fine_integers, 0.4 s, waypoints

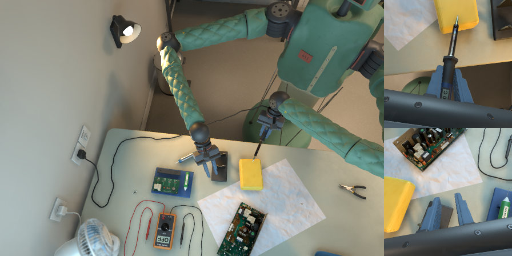R 822 -123 111, 36 58 -73, 85 -52 1, 26. L 520 -21 123, 31 5 -95, 16 -99 0, 20. Base. Camera 1157 41 1257, -36 -29 -89, -58 82 -3
82176,-12263,11076,-22939,-12948,-9154,2600,52012,-2088,12291,-30655,-2455,-4985,1960,0,0,0

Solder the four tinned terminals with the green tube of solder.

84886,-17700,10704,-25124,-9645,-10290,3209,51999,-2114,12311,-30673,-2459,-5003,0,2,4,-1
